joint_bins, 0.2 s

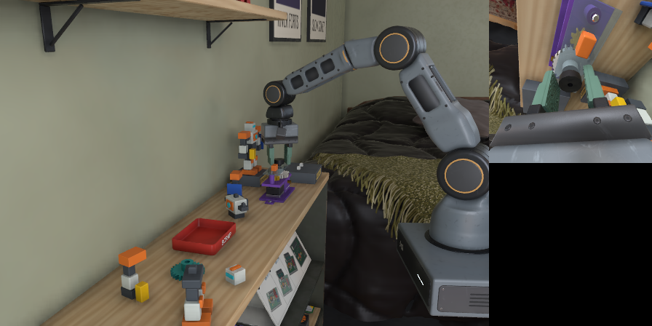R joints 29 25 90 0 64 -134, 494 -247 100, 1 1 -100, 97 25 1, 37. Torso joints 428. Camera 460 1000 414, 10 -96 -25, -99 -10 -2

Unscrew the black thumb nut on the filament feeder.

128 127 129 128 128 205 100 128
